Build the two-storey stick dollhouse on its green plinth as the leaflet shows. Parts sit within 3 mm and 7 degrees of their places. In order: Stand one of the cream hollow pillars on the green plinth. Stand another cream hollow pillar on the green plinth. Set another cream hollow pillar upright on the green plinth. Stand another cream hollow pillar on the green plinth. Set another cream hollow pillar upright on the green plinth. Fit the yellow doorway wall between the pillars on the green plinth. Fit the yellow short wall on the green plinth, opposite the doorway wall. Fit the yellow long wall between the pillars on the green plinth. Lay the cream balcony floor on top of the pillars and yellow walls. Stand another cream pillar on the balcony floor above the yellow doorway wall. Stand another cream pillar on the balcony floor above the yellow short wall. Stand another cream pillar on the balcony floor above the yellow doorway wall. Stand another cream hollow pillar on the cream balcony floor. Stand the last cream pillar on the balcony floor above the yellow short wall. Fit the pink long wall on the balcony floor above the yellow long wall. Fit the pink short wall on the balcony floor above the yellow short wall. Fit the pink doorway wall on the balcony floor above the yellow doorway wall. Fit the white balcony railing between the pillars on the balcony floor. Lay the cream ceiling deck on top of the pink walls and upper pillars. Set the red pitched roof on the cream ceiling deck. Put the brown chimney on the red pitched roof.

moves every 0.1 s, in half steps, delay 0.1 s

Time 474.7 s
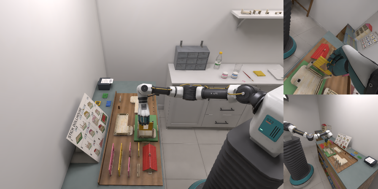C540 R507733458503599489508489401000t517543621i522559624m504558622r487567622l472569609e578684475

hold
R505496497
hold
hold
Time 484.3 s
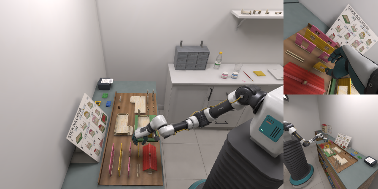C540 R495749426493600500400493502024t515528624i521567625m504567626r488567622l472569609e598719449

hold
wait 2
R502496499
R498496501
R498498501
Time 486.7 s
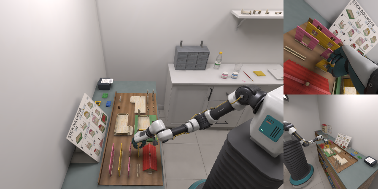C540 R494758426493600500400493502007t516539622i522561624m504561623r488567622l472569609e599720447

Rt501505499i499496498m500496498
Rt500505499
Rm501496498
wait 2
R502480499
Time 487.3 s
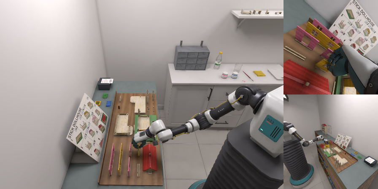C540 R494758426493600500400493502001t517542621i521558622m505558621r488567622l472569609e599720447

R503462501501502502500
R502444510501510502500
R506436522503520501500
R507430534503530501500
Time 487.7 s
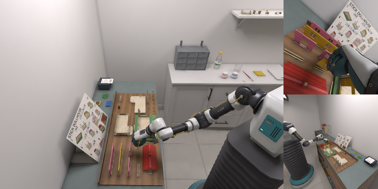C540 R494750428492600501401492507000t517542622i521558622m505557621r488567622l472569609e598719449

R507430543502536499500
R506430550504538498500
R507434552504538498500
R508436556504540498500
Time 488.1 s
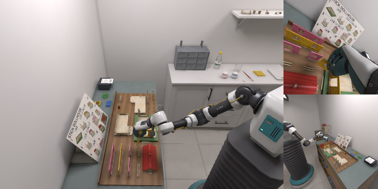C540 R495737437494600505405492531000t517542622i521558622m505557621r488567622l472569609e594715453

R510440559502540499500
R511446566502538499500
R511450570504538498500
R511454575503538496500
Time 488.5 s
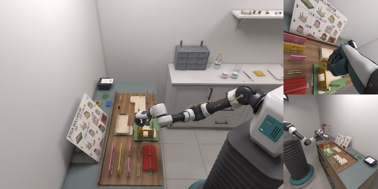C540 R497727449495600507416492554000t517542622i521558622m505557621r488567622l472569609e591710458

R511462579503538496500
R509472586504540498500
R509480586502540499500
R510488588501538497500
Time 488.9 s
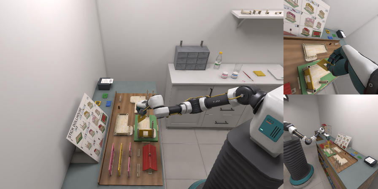C540 R499719468500600509437493578000t517542622i521558622m505557621r488567622l472569609e587701469

R508496587503538496500
R505504586503538496500
R503510582502538499500
R503514578502538499500
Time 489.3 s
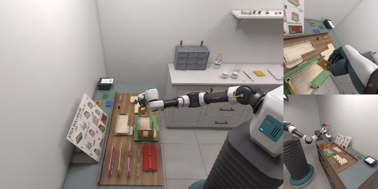C540 R501719487505599509461493592000t517542622i521558622m505557621r488567622l472569609e585695473

R503516572501534497500
R500516562501530497500
R500516553502526499500
R503516539502520499500
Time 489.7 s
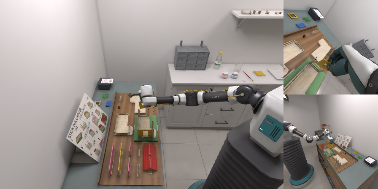C540 R501723502508599508484494599000t517542622i521558622m505557621r488567622l472569609e580693470

R502512528502514499500
R502512514501508497500
R504512505
R504506500
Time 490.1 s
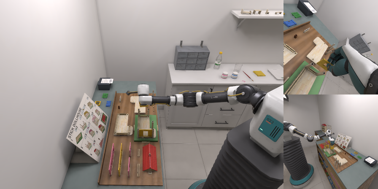C540 R501726507510599507493494600000t517542622i521558622m505557621r488567622l472569609e578692467

R504498500503500501500
hold
hold
hold
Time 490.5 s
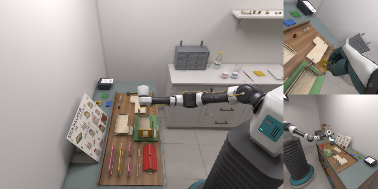C540 R501728507511599508493492599000t517542622i521558622m505557621r488567622l472569609e578692467

hold
R503496501486500502500
R502496504475500503500
R504494505479500503500
R504496500
